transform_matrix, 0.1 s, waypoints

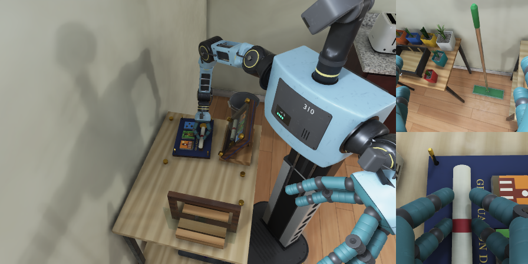R 177 -462 65, 38 52 -77, 81 -59 0, 14, tips 19 -15 131, 19 15 131, -19 16 131, -19 -17 132. L 414 288 707, 77 -26 -58, -47 -85 -24, 112, tips 19 66 131, 19 -66 131, -19 -66 131, -19 66 131. Base. Camera 635 346 1089, -33 -60 -73, -87 49 -2
right matrix: 0.455 0.807 0.377 0.177 0.615 -0.591 0.522 -0.462 0.644 -0.005 -0.765 0.065; gripper: 0.014; thumb: 0.019 -0.015 0.131; index: 0.019 0.015 0.131; middle: -0.019 0.016 0.131; ring: -0.019 -0.017 0.132
left matrix: 0.435 -0.467 0.770 0.414 -0.455 -0.852 -0.260 0.288 0.777 -0.237 -0.583 0.707; gripper: 0.112; thumb: 0.019 0.066 0.131; index: 0.019 -0.066 0.131; middle: -0.019 -0.066 0.131; ring: -0.019 0.066 0.131
base: 0.000 0.000 0.000

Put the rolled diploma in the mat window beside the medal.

right matrix: 0.466 0.807 0.364 0.177 0.630 -0.591 0.504 -0.462 0.621 -0.005 -0.784 0.056; middle: -0.019 0.006 0.128; ring: -0.019 -0.005 0.128
left matrix: 0.435 -0.467 0.770 0.415 -0.454 -0.852 -0.260 0.289 0.778 -0.237 -0.582 0.706
